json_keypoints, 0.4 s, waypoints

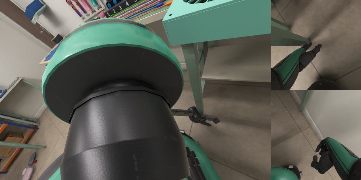R 348 -201 452, -33 1 -94, 88 -35 -31, 5, tips 18 32 106, 18 61 108, 7 44 74, -10 40 66, -21 39 60. L 268 264 101, -39 -48 -79, -51 -60 62, 49, tips 69 -88 86, 34 -145 95, 6 -158 96, -23 -148 94, -49 -123 83. Base. Head 80 49. Camera 224 77 980, -28 65 -71, 84 -18 -50
{"right": {"points": [387.7, -201.7, 564.8, 337.1, -196.6, 455.4, 359.3, -205.4, 447.6], "thumb": [17.6, 32.4, 106.1], "index": [17.9, 61.5, 107.5], "middle": [6.5, 43.7, 73.9], "ring": [-10.1, 40.2, 66.1], "little": [-21.3, 38.8, 59.6]}, "left": {"points": [314.7, 321.5, 195.7, 250.6, 243.1, 122.7, 285.5, 284.3, 80.2], "thumb": [68.9, -87.9, 86.4], "index": [34.1, -145.0, 94.7], "middle": [5.6, -158.2, 96.1], "ring": [-23.2, -147.9, 93.5], "little": [-48.8, -123.0, 83.3]}, "base": [0.0, 0.0, 0.000], "head": [1.389, 0.850]}

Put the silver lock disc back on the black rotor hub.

{"right": {"points": [387.7, -201.7, 564.7, 336.9, -196.6, 455.3, 359.4, -205.5, 447.5], "thumb": [17.6, 32.5, 106.1], "index": [17.7, 61.2, 107.4], "middle": [6.5, 43.7, 74.0], "ring": [-10.1, 40.2, 65.4], "little": [-21.1, 39.5, 58.9]}, "left": {"points": [303.5, 309.8, 193.8, 240.8, 233.1, 117.9, 276.4, 275.2, 77.0], "thumb": [69.2, -87.9, 86.1], "index": [34.6, -145.9, 92.6], "middle": [5.6, -157.0, 97.9], "ring": [-23.3, -148.1, 93.5], "little": [-49.0, -124.2, 82.2]}, "base": [-0.1, 0.1, 0.000], "head": [1.387, 0.850]}
